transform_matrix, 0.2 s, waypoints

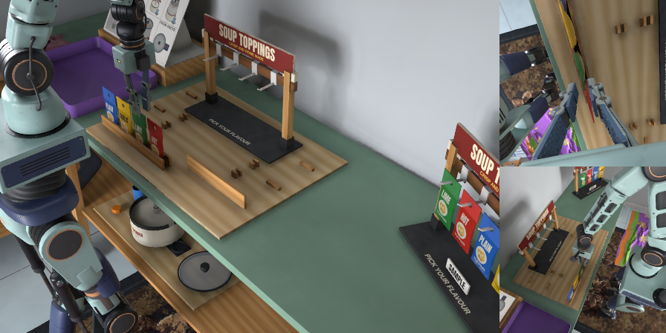R 342 63 173, 1 0 -100, 100 2 1, 21. Base. Camera -392 -1250 1050, 53 61 -59, 76 -65 0
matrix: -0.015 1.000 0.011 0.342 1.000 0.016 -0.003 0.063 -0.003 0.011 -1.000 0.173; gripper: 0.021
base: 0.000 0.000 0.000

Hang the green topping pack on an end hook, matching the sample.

matrix: -0.015 1.000 0.010 0.342 1.000 0.015 -0.003 0.064 -0.003 0.010 -1.000 0.153; gripper: 0.016
